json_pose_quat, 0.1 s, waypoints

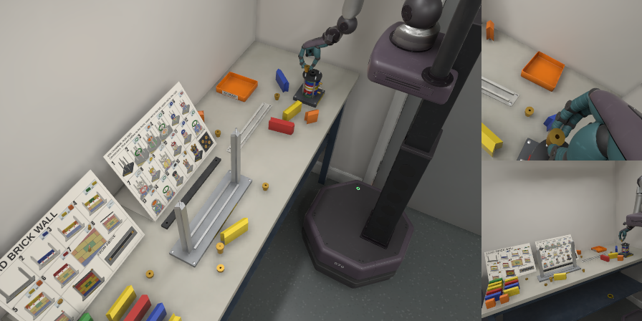R 429 -78 177, 0 21 -98, 100 -1 0, 16, tips 16 29 124, 24 60 125, 6 58 125, -11 43 56, -22 42 51. Base. Camera -60 1315 1258, 33 -56 -76, -86 -51 0
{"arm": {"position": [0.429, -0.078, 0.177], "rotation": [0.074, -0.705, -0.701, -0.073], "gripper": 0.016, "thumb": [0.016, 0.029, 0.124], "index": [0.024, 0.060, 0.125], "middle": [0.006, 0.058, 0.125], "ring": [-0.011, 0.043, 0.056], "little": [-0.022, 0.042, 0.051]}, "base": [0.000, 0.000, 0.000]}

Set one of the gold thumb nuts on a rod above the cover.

{"arm": {"position": [0.431, -0.081, 0.165], "rotation": [0.064, -0.705, -0.702, -0.072], "gripper": 0.001, "thumb": [0.019, 0.049, 0.118], "index": [0.021, 0.045, 0.119], "middle": [0.006, 0.052, 0.122], "ring": [-0.011, 0.043, 0.055], "little": [-0.021, 0.041, 0.052]}}
